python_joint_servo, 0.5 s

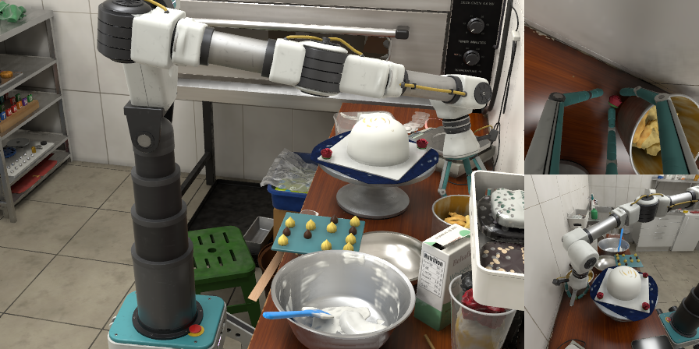R joints 83 3 -104 32 -100 68 -43, 768 -55 818, 26 -18 -95, -23 -97 12, 38, tips 0 -26 200, 22 13 200, -22 13 200. Torso joints 381. Base. Camera 475 -1476 1628, -12 88 -46, 99 13 -1
arm.servo_j([1.444, 0.056, -1.817, 0.562, -1.753, 1.180, -0.749])
arm.gripper.move(0.038)
arm.move_thumb(0.000, -0.026, 0.200)
arm.move_index(0.022, 0.013, 0.200)
arm.move_middle(-0.022, 0.013, 0.200)
torso.move(0.381)
base.move(0.000, 0.000, 0.000)

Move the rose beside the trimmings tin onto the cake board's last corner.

arm.servo_j([1.443, 0.056, -1.817, 0.562, -1.753, 1.179, -0.749])
arm.gripper.move(0.020)
arm.move_thumb(0.000, -0.015, 0.200)
arm.move_index(0.013, 0.007, 0.200)
arm.move_middle(-0.014, 0.008, 0.200)
